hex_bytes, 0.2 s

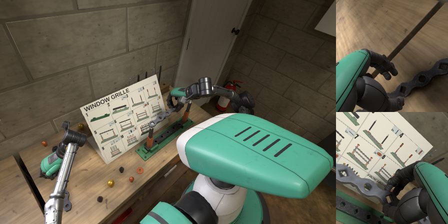R 117 588 606, -1 100 4, -70 -3 71, 21, tips 13 29 124, 24 64 125, 5 66 125, -10 42 56, -20 37 58. L -352 767 340, 0 100 2, 86 -1 51, 39, tips 14 -20 124, 24 -74 126, 6 -74 126, -10 -40 66, -22 -40 59. Base. Camera 815, 11 71 69, 99 -15 0

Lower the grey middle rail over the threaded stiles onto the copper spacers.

80880182784786381BEDC800800800800800800800800800800800800800800800800800800800800800971800800800800800800800800800800800800800800800800800800
